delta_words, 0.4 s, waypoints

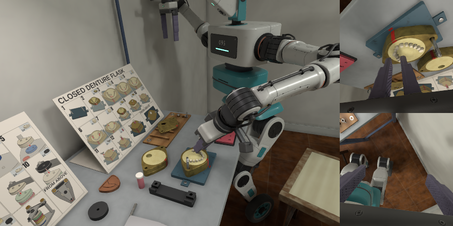R -11 161 1182, 0 100 0, -41 0 91, 128. L 61 428 562, -33 81 49, -83 0 -56, 18. Base. Camera 497, -4 46 89, 100 9 0

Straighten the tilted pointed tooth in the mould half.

R right 0 L down 2 near 1 tipaway 0 open 1 B500500500
